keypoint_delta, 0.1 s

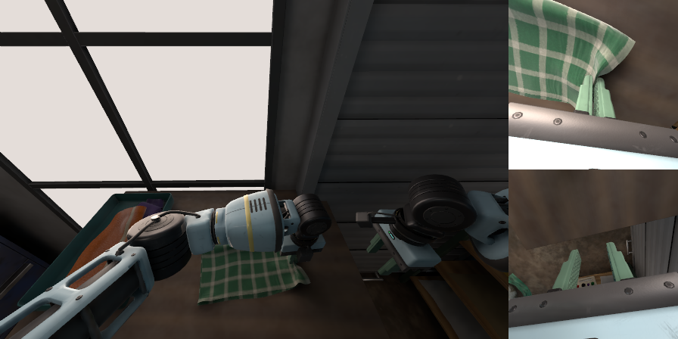R 301 423 189, -1 100 0, -1 0 100, 40. L 116 518 235, -4 100 -1, 99 4 13, 4. Base. Head 0 38. Camera 554, 0 61 79, 100 0 0

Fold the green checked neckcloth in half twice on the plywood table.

R500500500 L489494498506499501515501502 B500500500
